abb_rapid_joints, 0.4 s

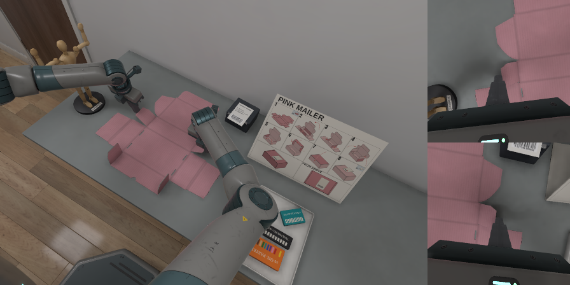R joints 62 16 -83 68 55 -72 56, 724 -88 53, 21 -1 -98, -2 -100 1, 0. L joints 56 33 -71 71 56 -71 37, 731 281 53, 21 1 -98, -1 -100 -1, 0. Torso joints 826. Base. Camera 239 -290 918, 51 19 -84, 48 -87 10
T_ROB_R: MoveAbsJ [61.9,16.1,-82.9,67.8,54.6,-72.2,56.3], vmax, fine, tool0;
T_ROB_R: g_MoveTo 0.0;
T_ROB_L: MoveAbsJ [56.1,33.0,-71.1,71.2,55.5,-70.7,36.9], vmax, fine, tool0;
T_ROB_L: g_MoveTo 0.0;
Set_torso [825.7];
Set_base [0.0,0.0,0.0];

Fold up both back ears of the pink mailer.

T_ROB_R: MoveAbsJ [64.8,3.5,-79.2,47.1,65.6,-78.4,44.7], vmax, fine, tool0;
T_ROB_L: MoveAbsJ [60.6,22.0,-70.6,58.2,63.3,-80.9,32.3], vmax, fine, tool0;
